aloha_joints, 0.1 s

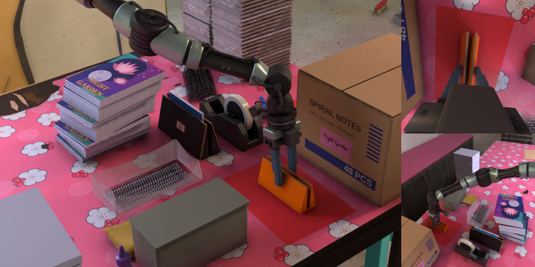R joints -50 73 -95 38 77 -68 47, 272 551 55, 10 10 -99, 71 -71 0, 32. Torso joints 616. Camera 1457 596 940, -82 -17 -54, -17 98 -4
[-0.880, 1.268, -1.653, 0.662, 1.338, -1.183, 0.822, 0.40, 0.616]

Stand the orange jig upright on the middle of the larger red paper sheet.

[-0.892, 1.258, -1.650, 0.639, 1.337, -1.173, 0.812, 0.37, 0.616]
